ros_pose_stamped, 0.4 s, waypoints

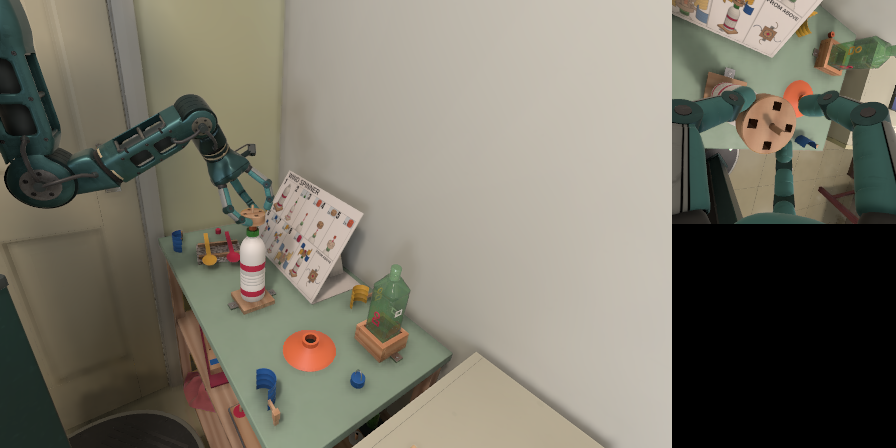R 336 -275 267, 14 -57 -81, -73 -61 30, 52, tips 0 -38 152, 21 12 149, -35 20 152. Base. Camera -305 -602 587, 88 19 -43, 26 -96 11
pose: {position: {x: 0.3360, y: -0.2751, z: 0.2667}, orientation: {x: 0.878, y: -0.366, z: 0.183, w: 0.249}}
gripper: {position: 0.0518}
thumb: {thumb_x: 0.0000, thumb_y: -0.0383, thumb_z: 0.1523}
index: {index_x: 0.0209, index_y: 0.0121, index_z: 0.1487}
middle: {middle_x: -0.0347, middle_y: 0.0201, middle_z: 0.1523}
base: {forward: 0.0000, left: 0.0000, turn_left: 0.000}

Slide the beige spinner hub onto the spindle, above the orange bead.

pose: {position: {x: 0.3361, y: -0.2752, z: 0.2601}, orientation: {x: 0.878, y: -0.367, z: 0.183, w: 0.248}}
gripper: {position: 0.0384}
thumb: {thumb_x: 0.0000, thumb_y: -0.0345, thumb_z: 0.1513}
index: {index_x: 0.0235, index_y: 0.0134, index_z: 0.1493}
middle: {middle_x: -0.0288, middle_y: 0.0181, middle_z: 0.1512}
base: {forward: 0.0003, left: 0.0000, turn_left: -0.001}
